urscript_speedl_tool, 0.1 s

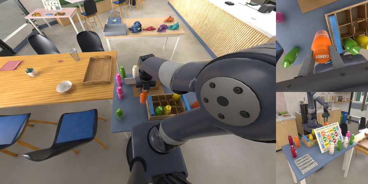R 42 499 328, 0 100 -1, 100 0 9, 35. Base. Head -6 57. Camera 1602, 0 84 54, 100 0 0

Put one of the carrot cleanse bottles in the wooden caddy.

speedl(in_tool([-0.027, 0.236, -0.049, 0.00, 0.00, 0.00]), a=5)
rq_move(255)
set_base([0.000, 0.000, 0.00])
set_head([0.00, 0.00])
